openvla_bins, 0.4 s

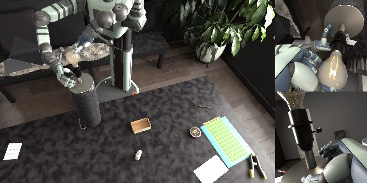R -319 -65 972, 90 36 23, -4 61 -79, 57, tips 17 6 105, 18 74 106, 3 75 105, -9 76 102. L -283 -170 843, -62 74 -27, 42 3 -91, 48, tips 12 2 105, 12 -80 105, 5 -37 62, -8 -34 55. Camera 1200, 7 -59 -81

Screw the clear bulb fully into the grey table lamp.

126 127 128 128 128 128 181 128 128 128 128 128 128 128 128 128 128 128 128 122 129 128 133 92 78 152 128 128 128 128 128 128 128 128 128 128 128 128
